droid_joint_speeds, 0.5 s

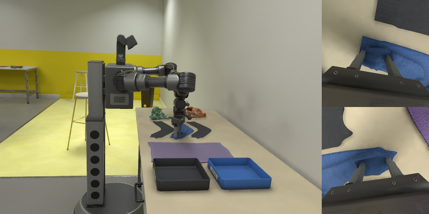R joints 98 31 -115 122 -69 -5 35, 428 -213 837, 0 0 -100, -59 -81 0, 60. L joints 98 6 -115 97 -65 5 18, 493 62 837, 0 0 -100, 31 -95 0, 57. Torso joints 692. Base. Camera 57 -1819 1385, 15 96 -22, 99 -14 5

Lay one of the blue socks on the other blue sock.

[0.15, 0.01, 0.02, 0.07, -0.03, 0.14, 0.07, 0.46, 0.11, 0.03, 0.07, 0.06, -0.06, 0.09, 0.03, 0.45, 0.001, 0.000, 0.000, 0.000]
